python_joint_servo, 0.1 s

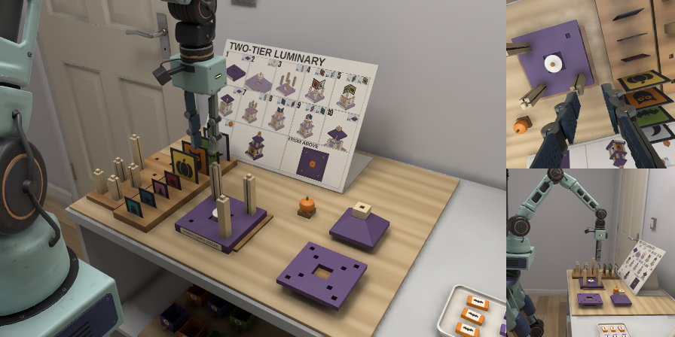R joints -26 30 -20 104 13 48 0, 506 91 972, 0 0 -100, -1 100 0, 34. Torso joints 388. Base. Camera -156 -507 1447, 69 50 -53, 57 -82 -3
arm.servo_j([-0.461, 0.524, -0.348, 1.810, 0.234, 0.845, -0.006])
arm.gripper.move(0.034)
torso.move(0.388)
base.move(0.000, 0.000, 0.000)

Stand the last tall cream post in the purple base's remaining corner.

arm.servo_j([-0.540, 0.545, -0.335, 1.754, 0.225, 0.881, 0.100])
